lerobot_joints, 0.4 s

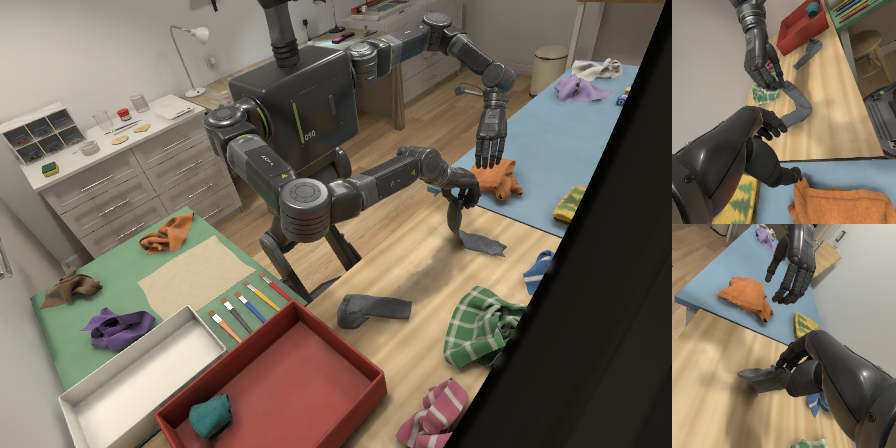R joints 80 11 -97 96 66 -41 18, 393 155 953, 4 9 -100, 26 96 10, 0, tips 16 44 121, 22 59 125, 4 57 124, -13 55 122, -28 57 110. L joints 82 90 -97 111 121 -50 -62, 347 350 968, 3 -7 -100, -40 91 -7, 60, tips 15 -9 124, 21 -84 125, 4 -84 125, -13 -85 122, -28 -87 109. Torso joints 357. Base. Camera 843 -561 1619, -63 44 -64, 68 72 -17
{"right_j1.pos": 80.3, "right_j2.pos": 11.2, "right_j3.pos": -96.6, "right_j4.pos": 96.1, "right_j5.pos": 66.4, "right_j6.pos": -41.2, "right_j7.pos": 17.8, "right_grip.pos": 0, "right_thumb_x.pos": 16.4, "right_thumb_y.pos": 44.3, "right_thumb_z.pos": 121.2, "right_index_x.pos": 21.5, "right_index_y.pos": 58.7, "right_index_z.pos": 124.8, "right_middle_x.pos": 4.1, "right_middle_y.pos": 57.4, "right_middle_z.pos": 124.0, "right_ring_x.pos": -12.7, "right_ring_y.pos": 54.9, "right_ring_z.pos": 121.7, "right_little_x.pos": -28.0, "right_little_y.pos": 57.0, "right_little_z.pos": 109.6, "left_j1.pos": 81.9, "left_j2.pos": 89.6, "left_j3.pos": -96.8, "left_j4.pos": 110.5, "left_j5.pos": 121.3, "left_j6.pos": -50.2, "left_j7.pos": -62.2, "left_grip.pos": 63, "left_thumb_x.pos": 15.1, "left_thumb_y.pos": -9.1, "left_thumb_z.pos": 124.2, "left_index_x.pos": 21.0, "left_index_y.pos": -84.1, "left_index_z.pos": 125.3, "left_middle_x.pos": 3.9, "left_middle_y.pos": -84.2, "left_middle_z.pos": 125.4, "left_ring_x.pos": -12.7, "left_ring_y.pos": -85.3, "left_ring_z.pos": 121.9, "left_little_x.pos": -28.0, "left_little_y.pos": -86.9, "left_little_z.pos": 109.0, "t1.pos": 357.4, "forward.pos": 0.0, "left.pos": 0.0, "turn_left.pos": 0.0}

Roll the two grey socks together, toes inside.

{"right_j1.pos": 80.1, "right_j2.pos": 14.4, "right_j3.pos": -100.6, "right_j4.pos": 94.6, "right_j5.pos": 76.8, "right_j6.pos": -41.6, "right_j7.pos": 3.1, "right_grip.pos": 0, "right_thumb_x.pos": 16.8, "right_thumb_y.pos": 50.7, "right_thumb_z.pos": 118.6, "right_index_x.pos": 20.9, "right_index_y.pos": 52.3, "right_index_z.pos": 122.5, "right_middle_x.pos": 4.2, "right_middle_y.pos": 56.2, "right_middle_z.pos": 123.5, "right_ring_x.pos": -12.7, "right_ring_y.pos": 54.9, "right_ring_z.pos": 121.7, "right_little_x.pos": -27.9, "right_little_y.pos": 57.2, "right_little_z.pos": 109.6, "left_j1.pos": 81.7, "left_j2.pos": 89.5, "left_j3.pos": -97.0, "left_j4.pos": 110.3, "left_j5.pos": 121.4, "left_j6.pos": -50.0, "left_j7.pos": -62.5, "left_grip.pos": 62, "left_thumb_x.pos": 15.1, "left_thumb_y.pos": -9.2, "left_thumb_z.pos": 124.2, "left_index_x.pos": 21.0, "left_index_y.pos": -83.9, "left_index_z.pos": 125.3, "left_middle_x.pos": 3.9, "left_middle_y.pos": -84.1, "left_middle_z.pos": 125.4, "left_ring_x.pos": -12.7, "left_ring_y.pos": -85.1, "left_ring_z.pos": 121.9, "left_little_x.pos": -28.0, "left_little_y.pos": -86.8, "left_little_z.pos": 109.1, "t1.pos": 359.3, "forward.pos": -0.1, "left.pos": 0.0, "turn_left.pos": 0.0}
